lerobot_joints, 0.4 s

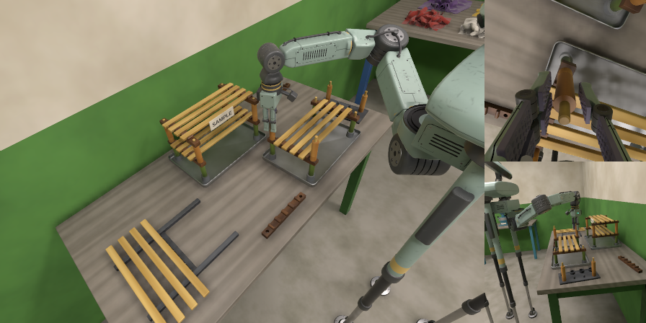R joints 45 110 -81 109 112 -92 37, 664 105 941, 0 1 -100, 49 -87 -1, 31. Torso joints 615. Base. Camera 99 607 1552, 58 -36 -73, -61 -78 -10
{"j1.pos": 44.7, "j2.pos": 110.0, "j3.pos": -80.7, "j4.pos": 108.9, "j5.pos": 112.3, "j6.pos": -91.5, "j7.pos": 36.6, "grip.pos": 26, "t1.pos": 615.3, "forward.pos": 0.0, "left.pos": 0.0, "turn_left.pos": 0.0}

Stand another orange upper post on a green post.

{"j1.pos": 47.4, "j2.pos": 110.9, "j3.pos": -72.5, "j4.pos": 105.5, "j5.pos": 115.1, "j6.pos": -100.0, "j7.pos": 35.3, "grip.pos": 29, "t1.pos": 614.9, "forward.pos": -0.2, "left.pos": -0.1, "turn_left.pos": 0.0}
